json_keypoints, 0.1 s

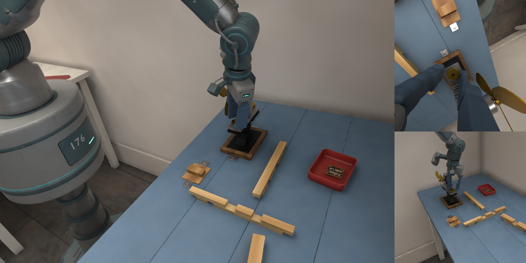R 628 122 934, -12 21 -97, -47 85 24, 34. Base. Camera 733 -509 1340, -28 77 -58, 96 25 -12
{"arm": {"points": [642.1, 96.6, 1050.3, 640.5, 99.1, 927.3, 614.7, 145.1, 940.6]}, "base": [0.0, 0.0, 0.000]}

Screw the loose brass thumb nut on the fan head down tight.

{"arm": {"points": [647.3, 101.8, 1048.4, 644.9, 103.9, 925.4, 600.6, 132.3, 938.8]}, "base": [0.2, 0.0, 0.000]}
